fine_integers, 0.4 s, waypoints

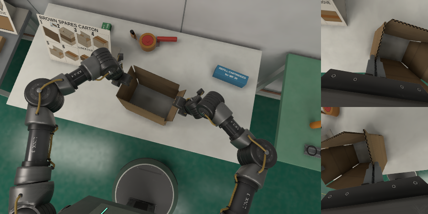R 590 -75 258, 17 35 -92, -16 -91 -38, 3. L 642 216 262, 10 -7 -99, -17 -98 5, 3. Base. Camera 345 -49 1271, 21 5 -98, 24 -97 0
59000,-7472,25768,-27485,2658,-1885,291,64224,21590,26199,30674,-2622,1595,277,0,0,0

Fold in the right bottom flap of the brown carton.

58992,-7484,25555,-27449,2606,-1925,0,64156,21269,25989,31071,-2693,1585,125,-2,0,0
